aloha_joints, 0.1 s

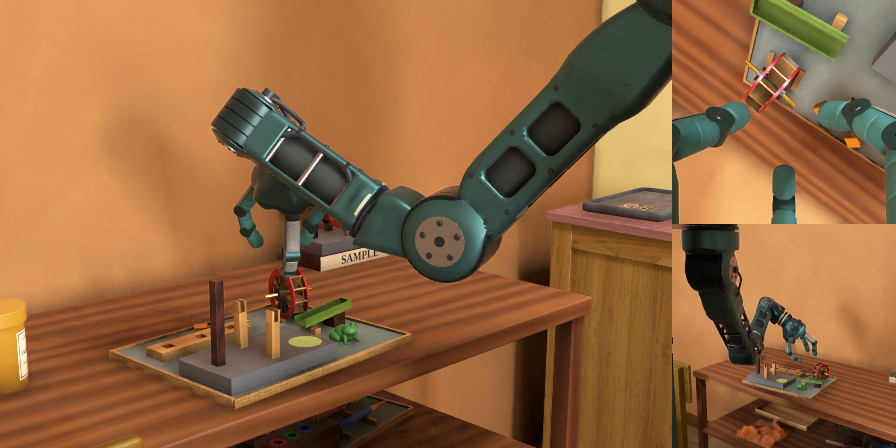R joints -39 34 87 -66 -108 -85, 567 195 123, 50 -13 -86, -18 95 -25, 56, tips 0 -36 152, 31 18 153, -31 18 153. Torso joints 544. Camera -563 690 412, 87 -44 -21, -45 -89 0
[-0.683, 0.597, 1.517, -1.148, -1.884, -1.484, 0.38, 0.000, -0.036, 0.152, 0.031, 0.018, 0.153, -0.031, 0.018, 0.153, 0.544]

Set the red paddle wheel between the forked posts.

[-0.648, 0.591, 1.460, -1.137, -1.882, -1.295, 0.38, 0.000, -0.036, 0.152, 0.031, 0.018, 0.153, -0.031, 0.018, 0.152, 0.544]
